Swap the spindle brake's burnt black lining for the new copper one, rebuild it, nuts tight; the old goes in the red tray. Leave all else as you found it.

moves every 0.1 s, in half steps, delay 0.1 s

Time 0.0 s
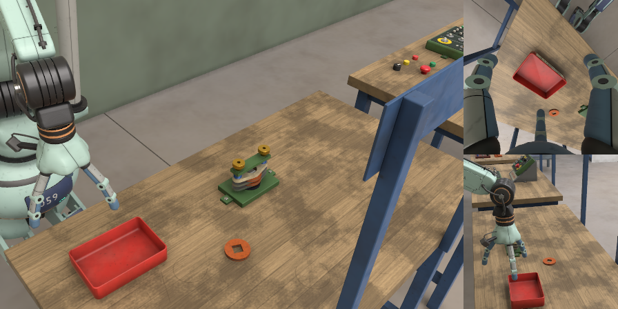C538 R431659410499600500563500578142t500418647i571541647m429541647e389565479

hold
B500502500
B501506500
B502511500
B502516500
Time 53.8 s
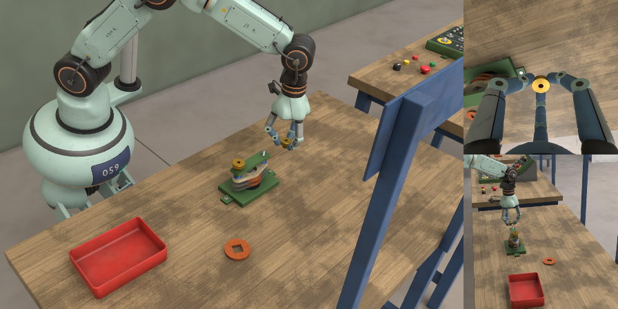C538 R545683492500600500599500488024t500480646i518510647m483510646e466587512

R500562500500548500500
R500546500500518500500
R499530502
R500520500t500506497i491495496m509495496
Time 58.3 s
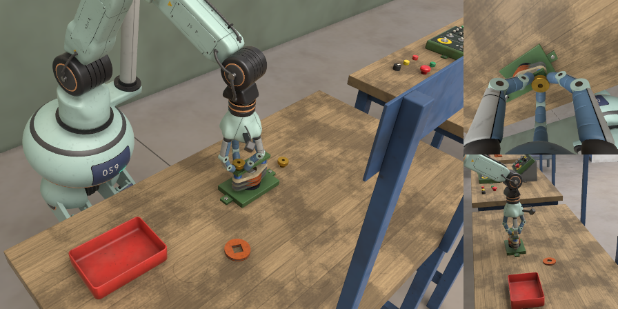C538 R513676462500600500405500532025t500479647i517510647m482510647e447576505

hold
Ri477485484
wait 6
R500498500500492500500t500529483i468479474m534482474
R500498500500484500500t500532480i465477469m537480469
R500498500499482502500m538480468
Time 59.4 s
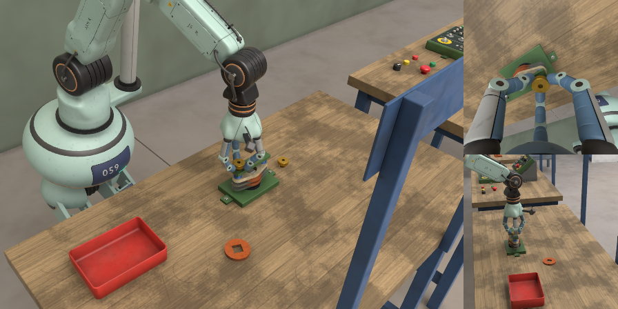C538 R513676462500600500405500530024t500480646i516511646m482509646e447576505

R500496500499482502500i465475468
R500496500500484500500i466474468
R500496500501486498500t500529482i469475472m535483473
R500496500500488500500t500532480i467473468m537481469
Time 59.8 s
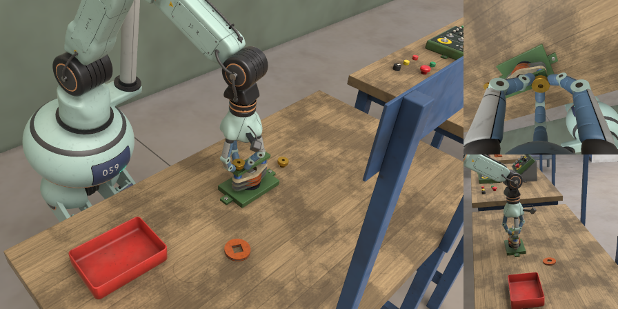C538 R513676462500600500402500518023t500481646i515512646m483509646e447576505

R500496500500488500500m538481469
R500496500500488500500t500531480m538482469
R500496500498488499500
R500496500498488499500
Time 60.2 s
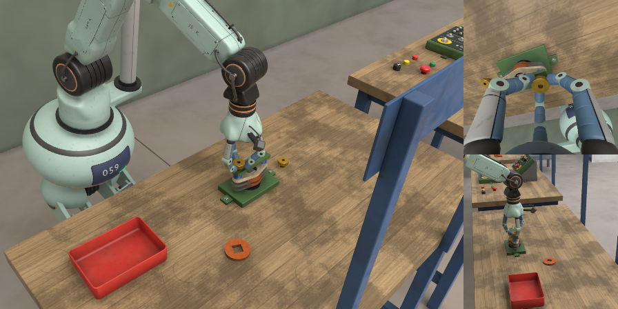C538 R513676461500600500400500509023t500481646i516510646m482508646e447576505

R500496500500488500500
R500496500500488500500i467474469m540484469
R500496500500488500500
R500496500500488500500i468472469m541485468
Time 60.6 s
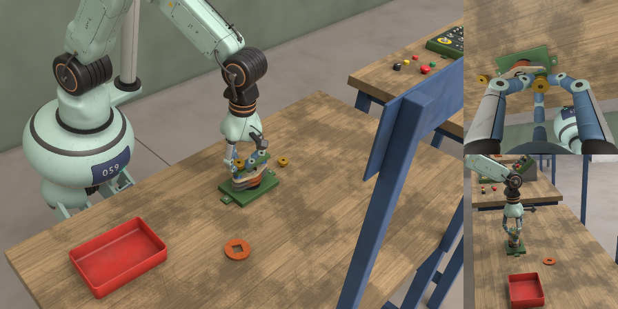C538 R513676461500600500400500501022t500481646i515511646m481507646e447576505

R500496500500486500500
R500496500500486500500
R500496500500488500500t499530481i469470469m542487468
R500496500500490500500
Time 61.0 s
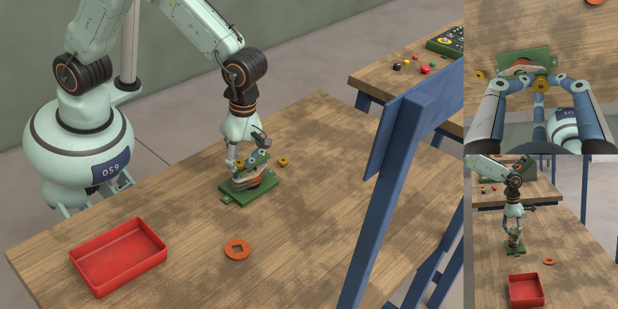C538 R513676461500600500400500492022t500481646i514512646m481506646e447576505

hold
R500496500500494500500t499530481i470469469m543489468
R500498500500494500500
R500498500500494500500
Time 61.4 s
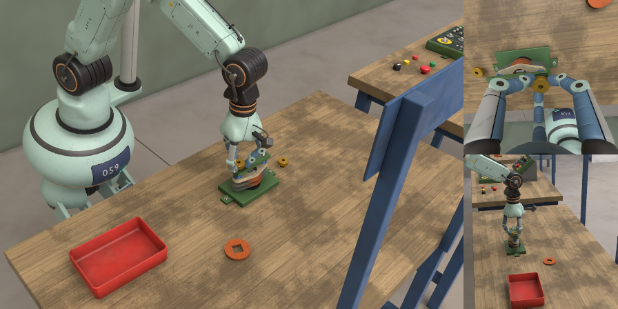C538 R513676461500600500401500487022t500482646i514512646m481506646e447576505

R500496500500494500500t499530481i471468468m543490468
R500496500500494500500
R500496500500494500500
R500498500500494500500
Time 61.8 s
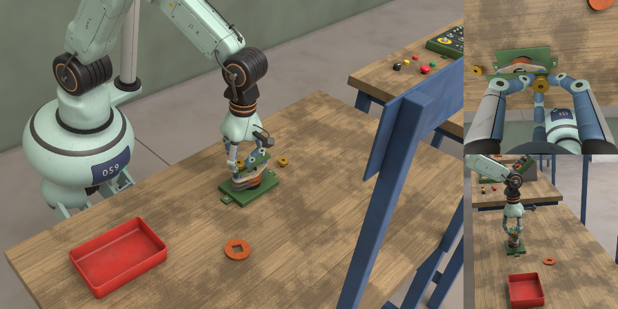C538 R513676461500600500401500485022t500482646i515511646m482507646e447576505

R500498500500494500500
R500498500500494500500
R501498498500494500500
R500498497500490500500t499530481i465476469m536482470
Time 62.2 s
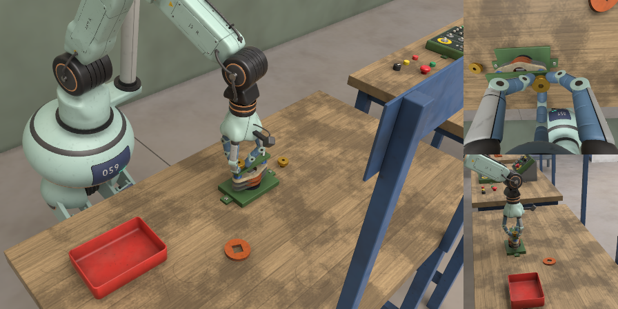C538 R513676462500600500402500482023t500481646i519505646m487514645e447576505

R498496493498488499500i462499477m526470473
R497494485498488499500t500527483i471506486m521467475
R499496483500488500500
R500496484499488502500
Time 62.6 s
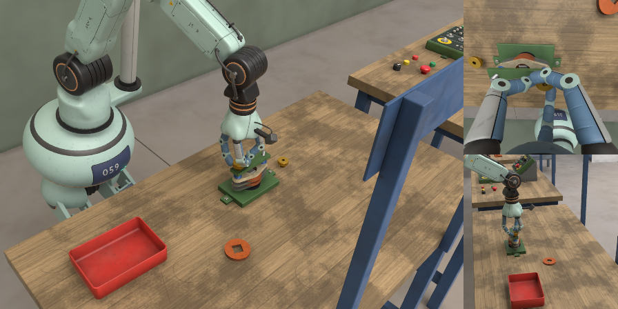C538 R513677464500600500403500474021t500486644i511483635m499521641e447576505

R499496486497490500500
R499498486498490499500
R500498484500488500500
R500498484500488500500
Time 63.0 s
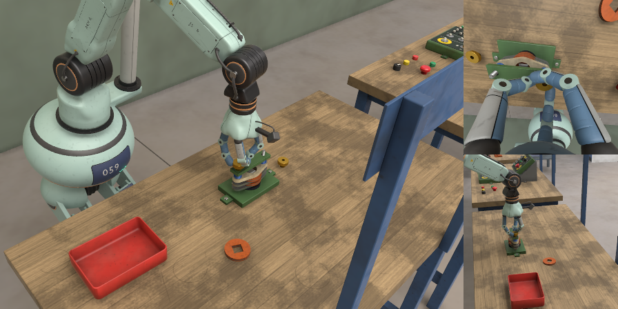C538 R513676463500600500406500466021t500486645i510484636m498521642e447576505

R500498484497488500500
R500498484497488500500
R500498484498488499500
R500498484500490500500
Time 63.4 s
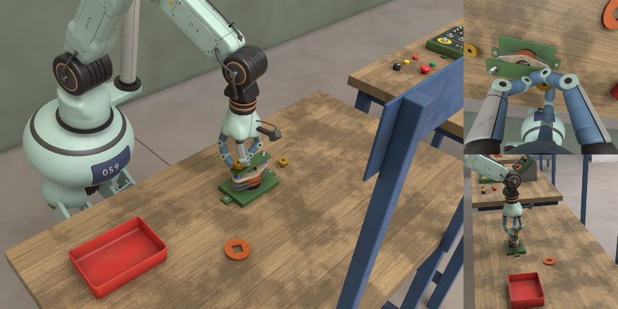C538 R513676463500600500409500458021t500486645i510484636m498521642e447576505

R500498484500490500500
hold
R503498484497498500500
hold
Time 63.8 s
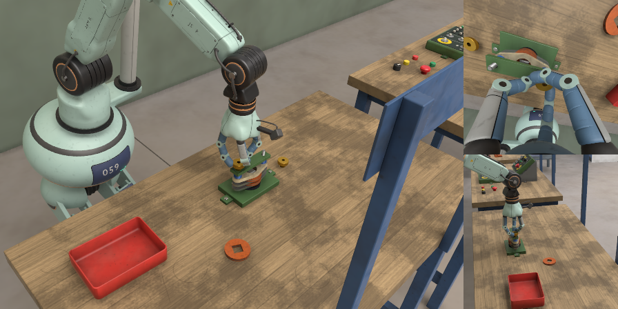C538 R513676463500600501412501452021t500486645i510484636m498521642e447576505

hold
R501502496500500500500
hold
hold
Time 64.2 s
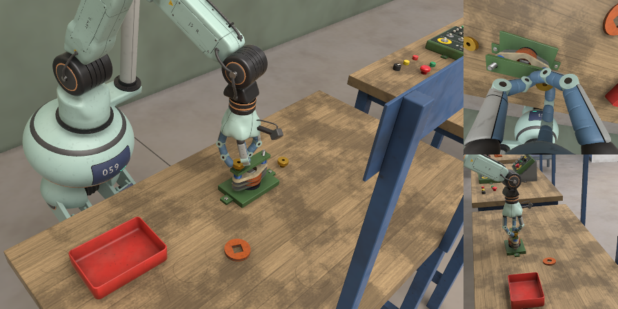C538 R513676464500600500413500451020t500486645i511484636m499521642e447576506

hold
R501500498500500500500
hold
Rt500526482i470505483m520467474
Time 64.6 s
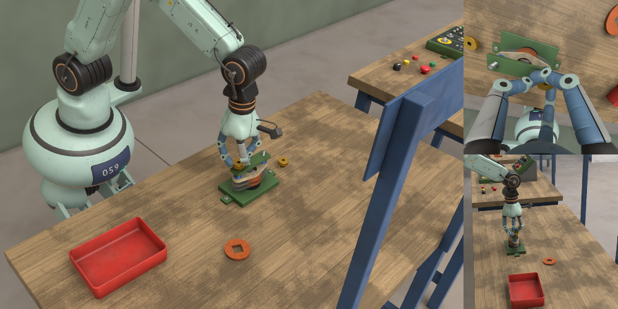C538 R513676464500600501413501451020t500487644i511484636m500521642e446575506

hold
R501500498500500500500i471505483
Ri472506483
Rt500523484m518465475
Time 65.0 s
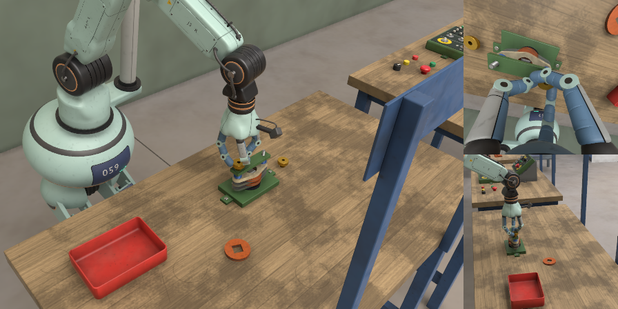C538 R513676464501600501413501451019t500489643i511484636m501522641e446575506

hold
Ri473506483
R502500491499488502500t500512492i486501490m514479486
R504500483499462502500t500499500i502501499m501498499
R505498478497442500500t500496501i505502500m498501500
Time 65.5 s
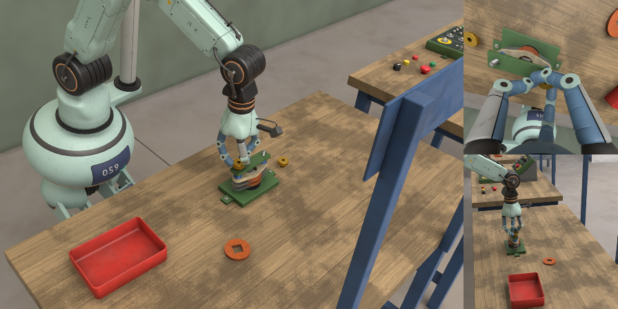C538 R512676464500600501416501445019t500489643i511484635m501522641e446575506

R506498481497430500500t500496501i507503501m498502500
R503502490499440502500t500492500i512509504m492501500
R500502497500470500500t500486501i515517508m481499503
Rt500485501i511520509m479495504
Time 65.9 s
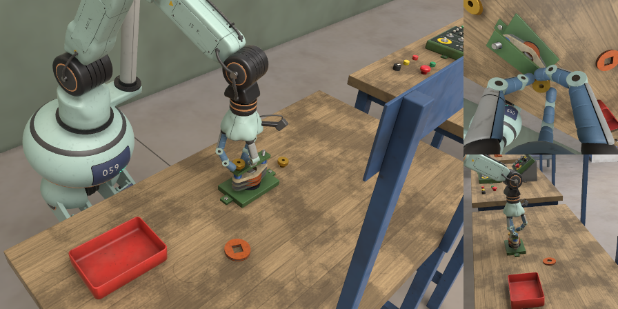C538 R513676462500600500448500415030t500479645i520490637m494524642e447576505

Rt500492501i508516506
Ri502514504m492494502
Rt500502500i499510502m496496501
hold
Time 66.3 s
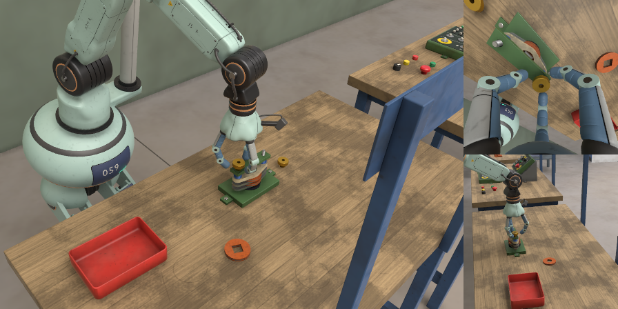C538 R513676462500600500448500414046t500468646i529510645m476518646e447576505

R500502500m499499500
Rm499499500
hold
Ri499500500
hold
R500500500500504500500
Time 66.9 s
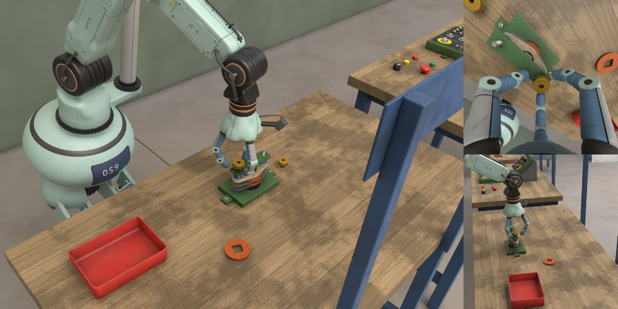C538 R513676462500600500448500414046t500469646i527515646m474515647e447576505

R500500500500534500500
R500500500500570500500
R500500500500588500500
R500500500502592501500
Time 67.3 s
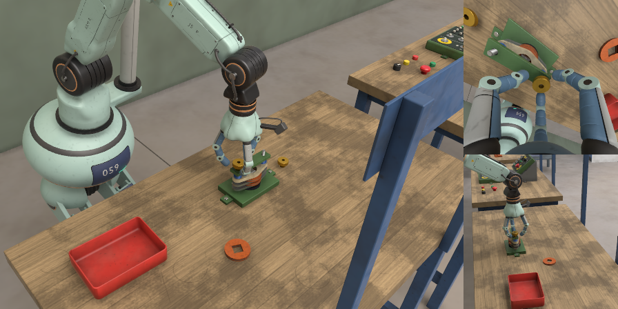C538 R513676462500600500428500431045t500469646i526515646m474515647e447576505

R500500500502592501500
R500500500500592500500t500504500i497498500m504498500
R500500500500594500500
R500500500500590500500t500504500i496498500m504498500
